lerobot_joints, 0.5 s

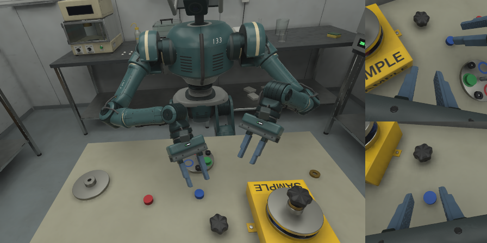R joints 53 28 -59 105 -145 74 37, 552 -49 63, 60 28 -75, 43 -90 0, 45. L joints 43 34 -37 113 -125 82 6, 510 103 101, 44 -45 -78, -71 -71 0, 29. Torso joints 373. Base. Camera 952 -55 552, -82 -5 -57, 0 100 -8
{"right_j1.pos": 53.0, "right_j2.pos": 27.8, "right_j3.pos": -59.0, "right_j4.pos": 104.9, "right_j5.pos": -144.8, "right_j6.pos": 74.2, "right_j7.pos": 37.3, "right_grip.pos": 41, "left_j1.pos": 43.3, "left_j2.pos": 34.0, "left_j3.pos": -36.9, "left_j4.pos": 112.9, "left_j5.pos": -125.1, "left_j6.pos": 82.2, "left_j7.pos": 6.4, "left_grip.pos": 27, "t1.pos": 373.0, "forward.pos": 0.0, "left.pos": 0.0, "turn_left.pos": 0.0}

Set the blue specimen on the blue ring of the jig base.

{"right_j1.pos": 51.4, "right_j2.pos": 27.0, "right_j3.pos": -60.0, "right_j4.pos": 101.9, "right_j5.pos": -147.1, "right_j6.pos": 71.0, "right_j7.pos": 37.2, "right_grip.pos": 41, "left_j1.pos": 43.3, "left_j2.pos": 33.9, "left_j3.pos": -36.9, "left_j4.pos": 112.9, "left_j5.pos": -125.1, "left_j6.pos": 82.2, "left_j7.pos": 6.4, "left_grip.pos": 27, "t1.pos": 373.0, "forward.pos": -0.1, "left.pos": -0.1, "turn_left.pos": 0.0}
